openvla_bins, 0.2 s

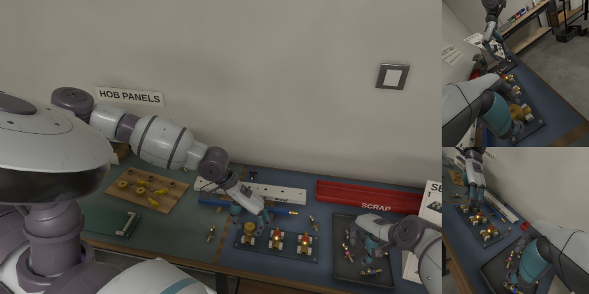R 398 295 1028, -5 75 66, -19 -66 73, 28, tips 21 24 153, 22 91 155, 9 54 93. L 89 259 1158, 3 80 59, -95 -16 25, 39, tips 21 -28 153, 33 -88 155, 9 -88 154. Base. Camera 954, -3 -81 -59

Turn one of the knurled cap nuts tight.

128 128 128 128 128 128 59 128 128 128 128 128 128 128 128 128 127 128 128 126 97 105 84 128 128 128 128 128 128 128 128 128 128 128 128
